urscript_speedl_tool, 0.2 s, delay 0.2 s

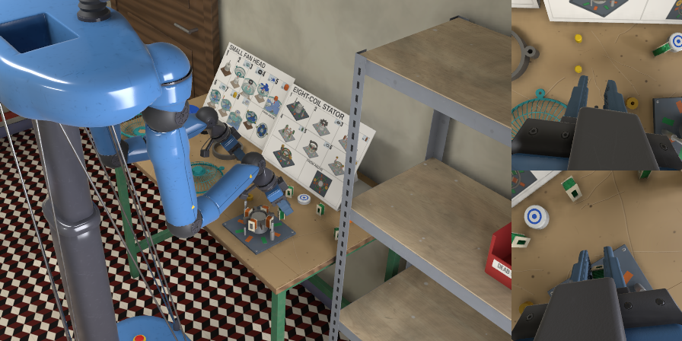R 100 1329 1685, 48 87 14, 26 1 -97, 21. L -50 1286 1924, 49 83 25, 45 0 -90, 26. Base. Camera 1403, 0 57 82, 100 0 0

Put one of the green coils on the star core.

speedl(in_tool([-0.011, -0.003, 0.001, 0.00, 0.00, 0.00]), a=5) # right
rq_move(254) # right
speedl(in_tool([0.000, 0.000, 0.000, 0.00, 0.00, 0.00]), a=5) # left
rq_move(184) # left
set_base([0.000, 0.000, 0.00])
